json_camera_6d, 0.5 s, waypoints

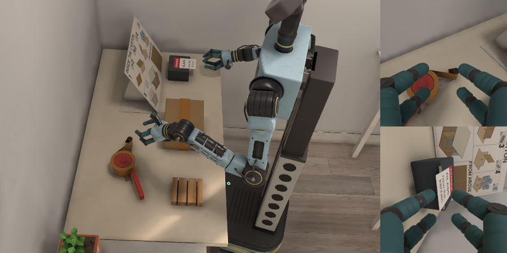R 84 -336 2253, -96 14 23, -26 -68 -69, 20, tips 19 -18 131, 19 18 131, -19 18 131, -19 -18 131. L -186 19 1771, -73 2 68, 52 -63 57, 36, tips 18 26 131, 19 -26 131, -19 -26 131, -19 26 131. Base. Camera 1609, 6 -64 -77
{"right": {"position": [0.084, -0.336, 2.253], "rotation": [-0.058, 0.724, -0.688, -0.262, -0.676, -0.689], "gripper": 0.020, "thumb": [0.019, -0.018, 0.131], "index": [0.019, 0.018, 0.131], "middle": [-0.019, 0.018, 0.131], "ring": [-0.019, -0.018, 0.131]}, "left": {"position": [-0.186, 0.019, 1.771], "rotation": [-0.439, -0.777, -0.451, 0.524, -0.630, 0.573], "gripper": 0.036, "thumb": [0.018, 0.026, 0.131], "index": [0.019, -0.026, 0.131], "middle": [-0.019, -0.026, 0.131], "ring": [-0.019, 0.026, 0.131]}, "base": [0.000, 0.000, 0.000]}

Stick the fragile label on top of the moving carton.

{"right": {"position": [0.087, -0.339, 2.261], "rotation": [-0.042, 0.763, -0.645, -0.255, -0.632, -0.732], "gripper": 0.020, "thumb": [0.019, -0.018, 0.130], "index": [0.019, 0.019, 0.132], "middle": [-0.019, 0.018, 0.131], "ring": [-0.019, -0.018, 0.131]}, "left": {"position": [-0.186, 0.020, 1.771], "rotation": [-0.439, -0.777, -0.451, 0.524, -0.630, 0.573], "gripper": 0.036, "thumb": [0.018, 0.026, 0.131], "index": [0.019, -0.026, 0.131], "middle": [-0.019, -0.026, 0.131], "ring": [-0.019, 0.026, 0.131]}, "base": [0.000, 0.000, 0.000]}
